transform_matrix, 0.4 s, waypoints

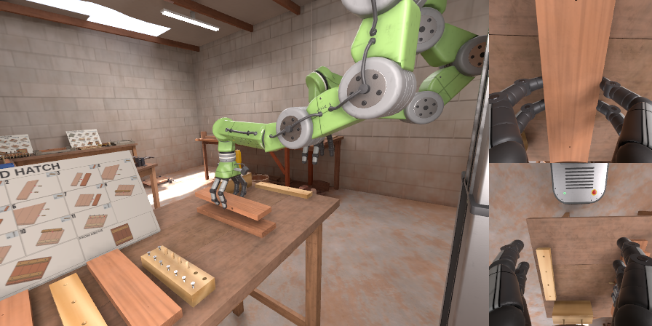R 308 -80 206, 0 0 -100, 0 100 0, 126, tips 18 -74 147, 18 74 147, -18 74 147, -18 -74 147. L 550 138 60, 1 1 -100, 1 100 1, 67, tips 18 43 146, 18 -40 140, -18 -40 140, -18 43 142. Base. Camera -6 672 364, 65 -73 -21, -75 -65 -6
right matrix: -1.000 0.000 -0.002 0.308 0.000 1.000 -0.001 -0.080 0.002 -0.001 -1.000 0.206; gripper: 0.126; thumb: 0.018 -0.074 0.147; index: 0.018 0.074 0.147; middle: -0.018 0.074 0.147; ring: -0.018 -0.074 0.147
left matrix: -1.000 0.007 0.009 0.550 0.007 1.000 0.009 0.138 -0.009 0.009 -1.000 0.060; gripper: 0.067; thumb: 0.018 0.043 0.146; index: 0.018 -0.040 0.140; middle: -0.018 -0.040 0.140; ring: -0.018 0.043 0.142
base: 0.000 0.000 0.000

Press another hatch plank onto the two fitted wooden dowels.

right matrix: -1.000 0.000 -0.001 0.308 0.000 1.000 0.000 -0.080 0.001 0.000 -1.000 0.206
left matrix: -1.000 0.008 0.007 0.525 0.008 1.000 0.003 0.056 -0.007 0.003 -1.000 0.054; gripper: 0.052; thumb: 0.018 0.005 0.136; index: 0.018 0.005 0.121; middle: -0.018 0.006 0.121; ring: -0.018 -0.008 0.120
